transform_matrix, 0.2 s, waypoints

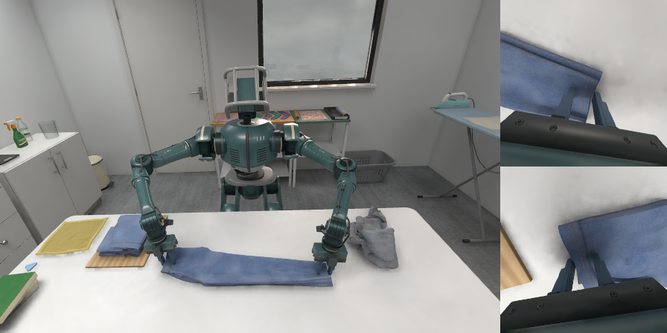R 514 -325 16, 0 12 -99, 1 99 12, 34. L 572 279 15, 0 -10 -100, 0 100 -10, 33. Base. Camera 1217 40 803, -89 -3 -46, -1 100 -4
right matrix: -1.000 0.007 -0.003 0.514 0.007 0.993 0.119 -0.325 0.004 0.119 -0.993 0.016; gripper: 0.034
left matrix: -1.000 -0.001 0.000 0.572 -0.001 0.995 -0.099 0.279 0.000 -0.099 -0.995 0.015; gripper: 0.033
base: 0.000 0.000 0.000

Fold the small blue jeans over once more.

right matrix: -1.000 0.007 0.000 0.513 0.007 0.994 0.110 -0.322 0.001 0.110 -0.994 0.012; gripper: 0.029
left matrix: -1.000 -0.001 -0.003 0.572 -0.001 0.995 -0.099 0.276 0.003 -0.099 -0.995 0.011; gripper: 0.028
